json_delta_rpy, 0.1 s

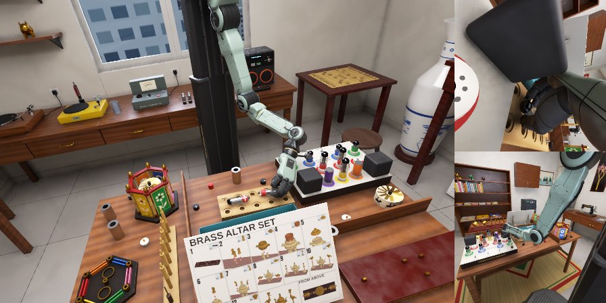R 600 -154 47, -26 -50 -83, 79 -61 12, 26, tips 20 31 149, 31 76 150, 8 78 150, -13 48 79. Base. Camera 1174 -711 818, -71 42 -56, 56 82 -10

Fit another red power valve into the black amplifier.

{"arm": {"grip": 0.09}}
